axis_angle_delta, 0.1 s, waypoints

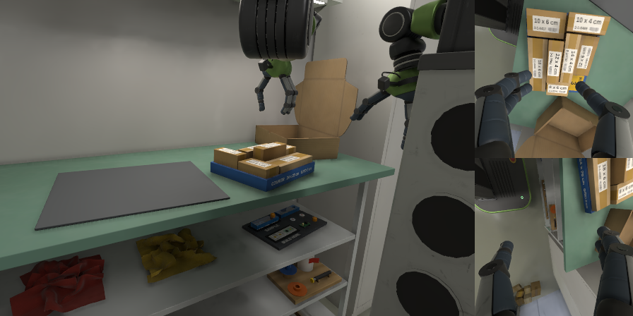R 174 -225 179, 34 0 -94, 94 0 34, 126, tips 0 -75 146, 12 74 147, -12 74 147. L 423 -80 210, 0 0 -100, 96 28 0, 68, tips 0 43 146, 12 -42 147, -12 -42 147. Base. Camera -221 439 277, 82 -51 -27, -52 -85 4

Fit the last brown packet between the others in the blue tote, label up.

done
